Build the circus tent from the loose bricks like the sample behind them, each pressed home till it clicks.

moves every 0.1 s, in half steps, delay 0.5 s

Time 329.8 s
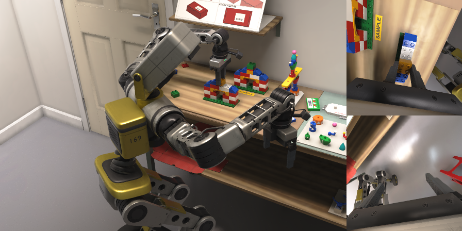C533 R569729530500600500544500410110e510686490 L536741679500600500444500417031e475698716

L501500502
L501494502
L500474500
L500458500
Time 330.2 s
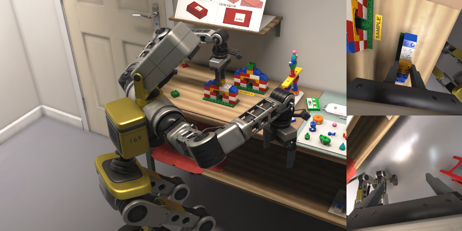C533 R569729530500600500545500410110e510686490 L536741679500600500444500417041e475698716

L500468500
hold
hold
L500500500501500502460
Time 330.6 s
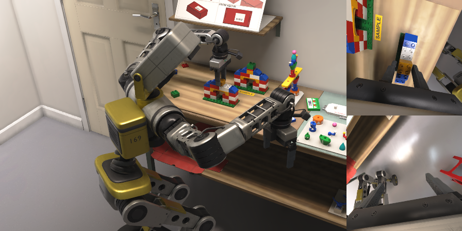C533 R569729530500600500545500410110e510686490 L536740679500600500444500417041e475697716

hold
hold
hold
L500502500
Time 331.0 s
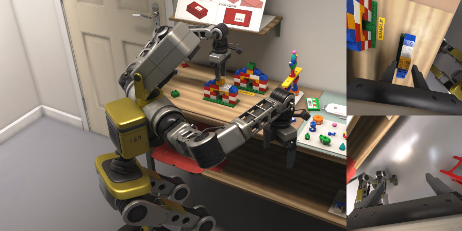C533 R569729530500600500544500410110e510686490 L536735679500600500444500417041e475695715

L500512500
L500524500
L500526500
L500526500
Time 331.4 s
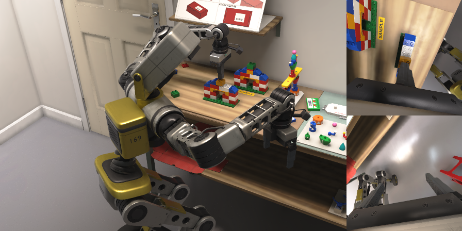C533 R569729530500600500544500410110e510686490 L536735679500600500444500417000e476695715

L500524500
L500522500
L500506500
L500490500
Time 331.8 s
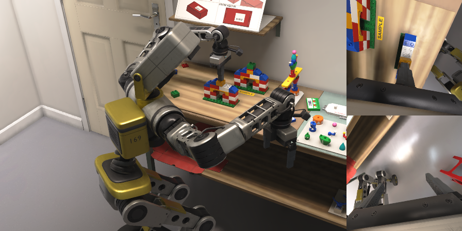C533 R569729530500600500544500410110e510686490 L536737679501600500444501417000e476697715

L500488500
hold
hold
hold
L480494510500486500540
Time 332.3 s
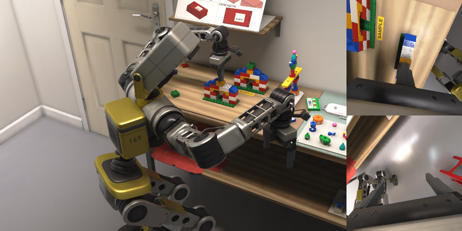C533 R569729530500600500545500410110e510686490 L536737679500600500444500417000e476696715

L457492522500472500540
L432496535499460498532
L417504544500452500500
L412518552500448500500
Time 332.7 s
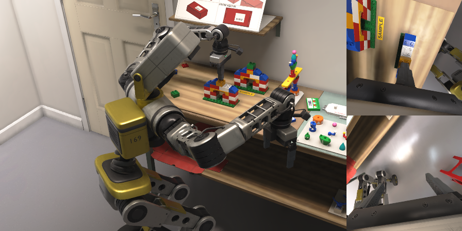C533 R569729530500600500544500410110e510686490 L536736679500600500444500417000e476696715

L415534557500446500500e400526529
L427544564498444501500e405532521
L439546573499442503500e412536514
L450548583501440502500
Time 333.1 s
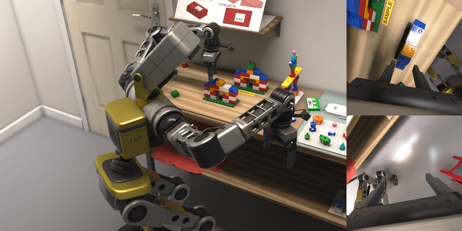C533 R569729530500600500545500410110e510686490 L523735686500600500470500405047e462697721

L459546586501438502500
L461542590500436500500
L463534593500436500500
L463522596501436502500
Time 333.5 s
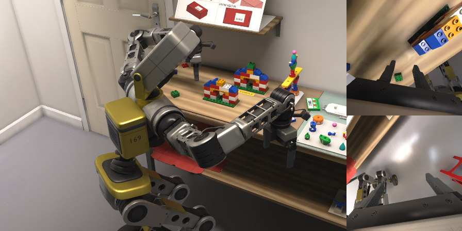C533 R569729530500600500545500410110e510686490 L505745703500600500519500402047e441704726

L464512598503438501500
L463504596503438501500
L461502592500438500500
L463502584500440500500
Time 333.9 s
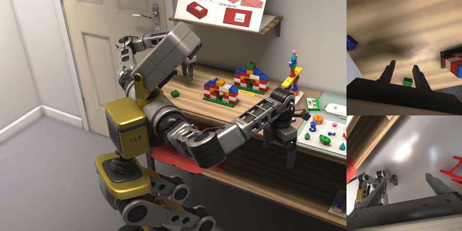C533 R569729530500600500545500410110e510686490 L498753721500600499558499418047e427712726

L465502573503444501500
L474502554503458501500
L482502535500472500500
L491502515500486500500
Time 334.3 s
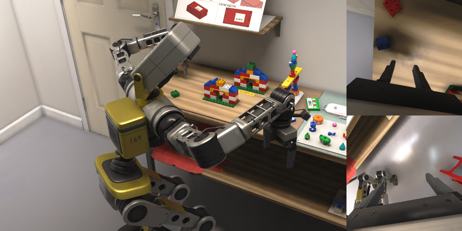C533 R569729530500600500544500410110e510686490 L489755742500600499589500455047e421715725

L498500504
hold
hold
hold
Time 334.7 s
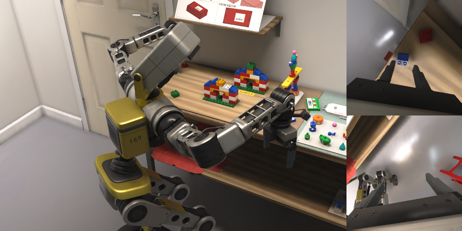C533 R569729530500600500545500410110e510686490 L483755754500600500599500487047e419715725

hold
L500516500
L500532500
L500534500
L500526500
L500516500
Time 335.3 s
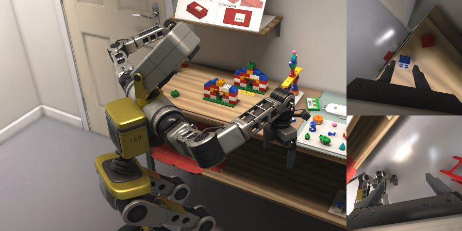C533 R569729530500600500544500410110e510686490 L483755755500600500599500488047e419716725

L500508500500500500460
L500504500500500500460
L500500500500500500469
hold
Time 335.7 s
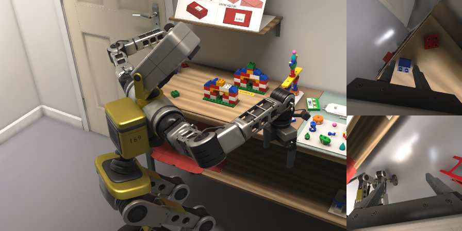C533 R569729530500600500544500410110e510686490 L483762755500600500599500488047e418717724

L502498499
L502486499
L501474497
L503470493500504500500
L504474488500508500500
L506478480500512500500
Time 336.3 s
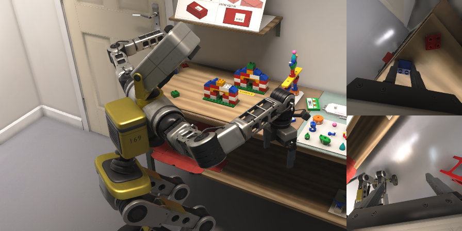C533 R569729530500600500544500410110e510686490 L483763755500600500599500488031e418717724

L508482471500516500500
L513488459500524500500
L517492447500532500500
L522494430500542500500
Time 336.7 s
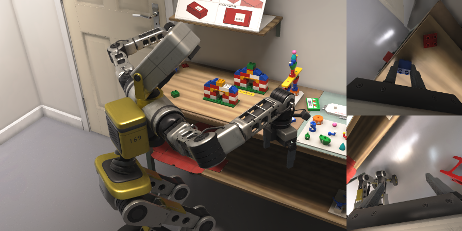C533 R569729530500600500545500410110e510686490 L483757754500600500599500486031e419716725

L528496412498552501500e507490500
L530494408498554501500e514486503
L532492415499552498500e522488505
L533488421499550498500e532486506
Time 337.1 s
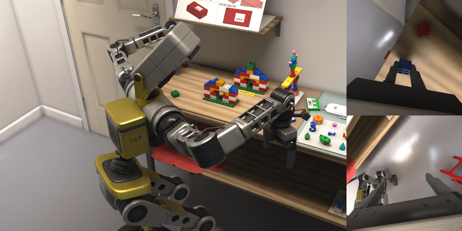C533 R569729530500600500544500410110e510686490 L486754746500600501596500471031e419716725

L536482426498548501500e542476507
L541476430498546501500e549474507
L546470434499546498500
L552464435499546498500
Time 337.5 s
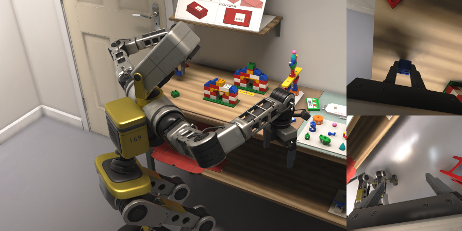C533 R569729530500600500544500410110e510686490 L492753727500600501578501437031e422713725

L555460438500546500500
L562454436500546500500
L565452434499548498500
L564458437499548498500e581460476
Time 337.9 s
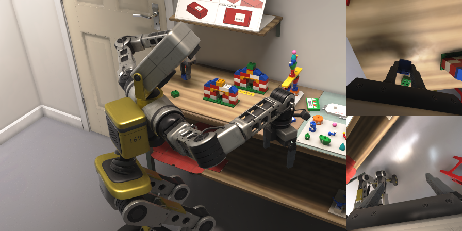C533 R569729530500600500544500410110e510686490 L500748711500600500550500413031e433708727

L565466441500546500500
L559474447500542500500
L555486452499538498500
L554496457499536498500
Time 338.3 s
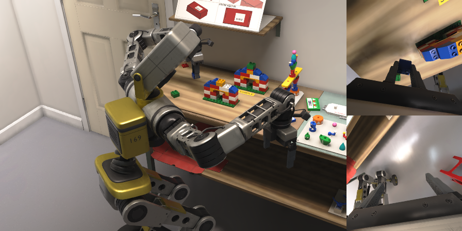C533 R569729530500600500545500410110e510686490 L515737695500600500511500401031e451700725

L556502461500536500500
L552506466500534500500
L546510472500530500500
L536512482500524500500
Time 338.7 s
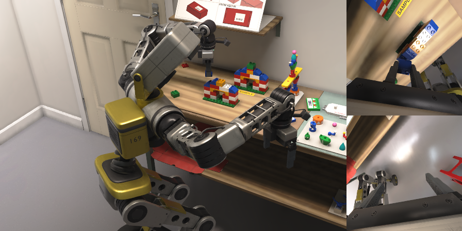C533 R569729530500600500545500410110e510686490 L528732683500600500479500402031e467694718

L525514491500518500500
L517516497501512497500
L512516500501508497500
L504520502500506500500
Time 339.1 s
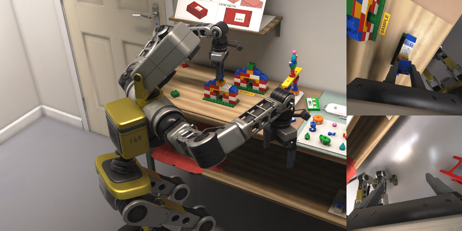C533 R569729530500600500544500410110e510686490 L538733676500600500457500410031e480694712

L498522504
L497514502
hold
hold
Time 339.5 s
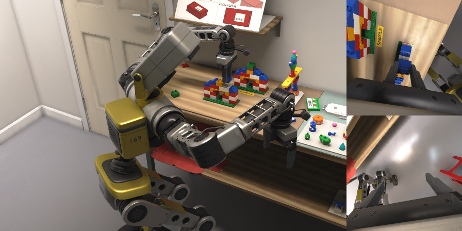C533 R569729530500600500544500410110e510686490 L544736674501600500445500417031e483696710

hold
hold
hold
hold
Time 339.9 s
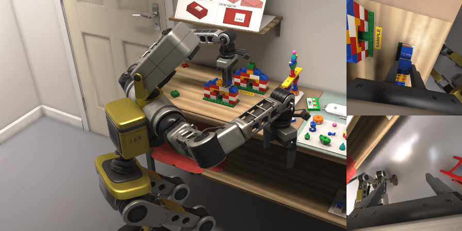C533 R569729530500600500545500410110e510686490 L543739674500600500444500417031e483698711

L498508501
L498514504
L496512505
L495506503
L498506501
L500508500
L502506499
L502504499501500502510
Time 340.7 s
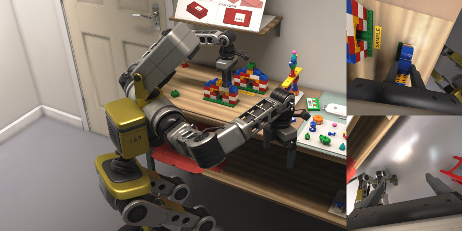C533 R569729530500600500544500410110e510686490 L543741675501600500444500417031e482699712

hold
hold
L500498500
L500494500
L498474501
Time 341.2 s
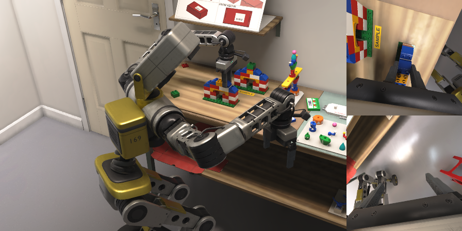C533 R569729530500600500545500410110e510686490 L543741675500600500444500417032e482699712

L497456502
L497466502
hold
hold
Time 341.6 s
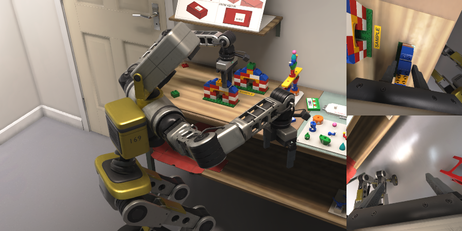C533 R569729530500600500545500410110e510686490 L543742675500600500444500417041e482699712

L500500500500500500460
hold
hold
hold
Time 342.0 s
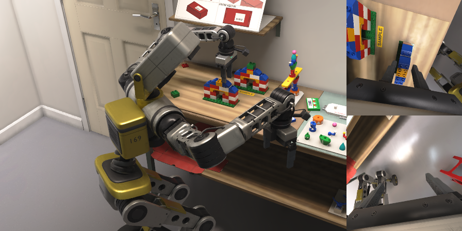C533 R569729530500600500544500410110e510686490 L542735675500600500444500417041e482696711

L500502500
L500512500e497498502
L500524500
L500524500
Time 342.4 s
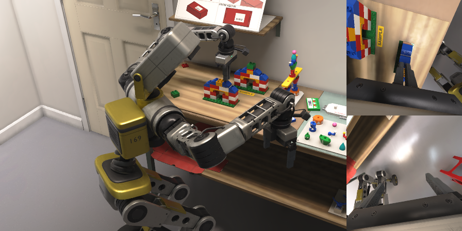C533 R569729530500600500544500410110e510686490 L542735675500600500444500417000e482696711

L500528500
hold
L498522501
L498506501
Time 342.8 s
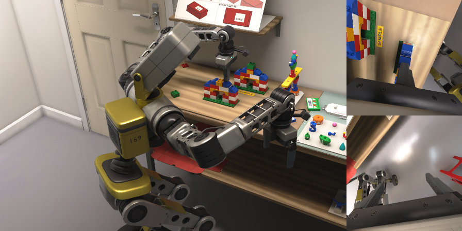C533 R569729530500600500544500410110e510686490 L542737675500600500444500417000e481696711

L500492500
L500488500
hold
hold
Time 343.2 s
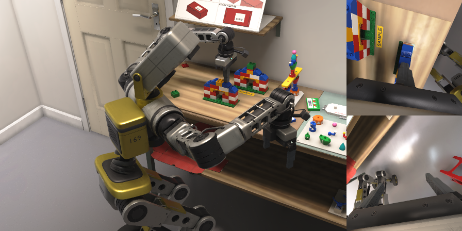C533 R569729530500600500544500410110e510686490 L542737675501600500444501417000e481696712

hold
L482496513500502500540
L463492528500504500540
L442490543500506500540
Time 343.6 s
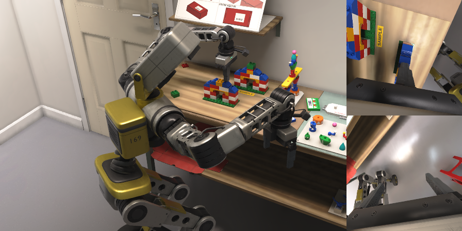C533 R569729530500600500545500410110e510686490 L542736675500600500444500417000e482696711

L429490553500506500513
L422500560500508500500
L422516560498508501500
L437538553498508501500
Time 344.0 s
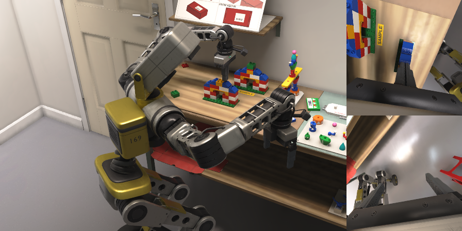C533 R569729530500600500544500410110e510686490 L537735679500600500442500418042e478696714

L455558549501510502500
L472572553501518502500e448532515
L483572560500526500500
L486554572500534500500
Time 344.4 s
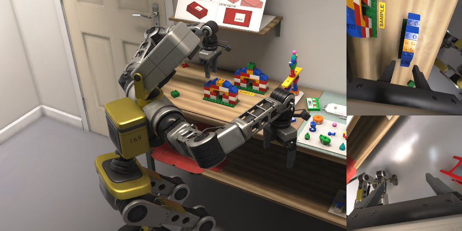C533 R569729530500600500544500410110e510686490 L522736691500600500438500421046e460700723

L485534582500540500500
L480518593500540500500
L476508597500536500500
L472504599500528500500
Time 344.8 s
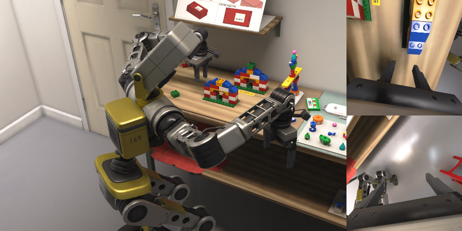C533 R569729530500600500544500410110e510686490 L515750703500600500428500430046e448708727

L472504599502520499500
L475502600503514501500
L474502598501510502500
L474504598500510500500
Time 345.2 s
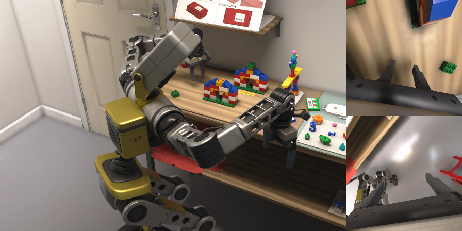C533 R569729530500600500545500410110e510686490 L510755725500600499410500456046e439712728

L474504598502510499500e504494500
L476502595502508499500
L478500586502508499500
L484502566501508502500
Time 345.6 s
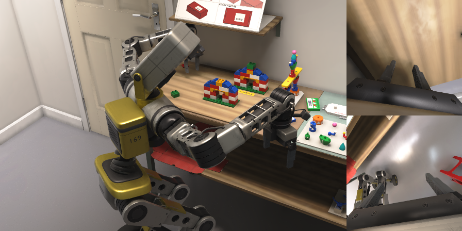C533 R569729530500600500544500410110e510686490 L504755745500600499407499464046e436713728

L491502543
L497500521
L499500506502500499500
hold
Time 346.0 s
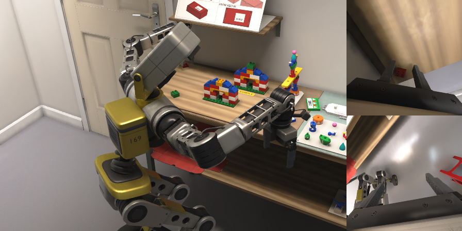C533 R569729530500600500545500410110e510686490 L499756765500600499405500470046e438713728

hold
hold
hold
L500516500
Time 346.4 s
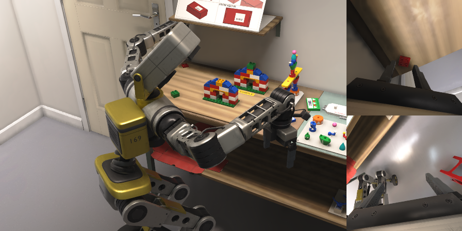C533 R569729530500600500544500410110e510686490 L497756771500600500404500472046e441712728

L500530500
L500534500
L500528500
L500516500
L500508500
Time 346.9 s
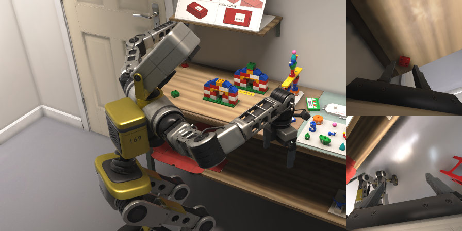C533 R569729530500600500544500410110e510686490 L497758771500600500404500472046e441713728

hold
hold
L500498500500500500460
L500498500500500500460
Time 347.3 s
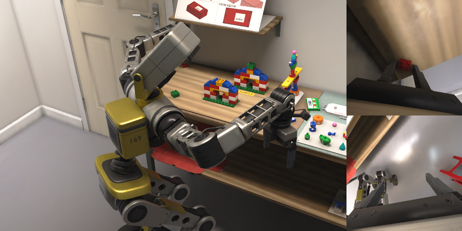C533 R569729530500600500544500410110e510686490 L497763771500600500404500472046e440715728

L500500500500500500460
L500500500500500500490
L499498498500500500490
L499486487500496500490
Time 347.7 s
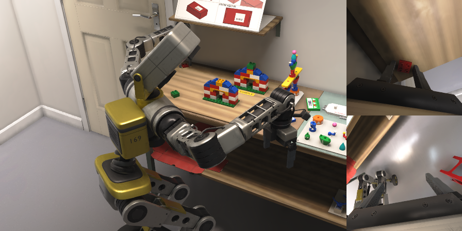C533 R569729530500600500544500410110e510686490 L497764771500600500404500472045e440715728

L498472466500492500500
L497474434500486500500
L495482409500480500500
L494486395500478500500
L494490391498476501500
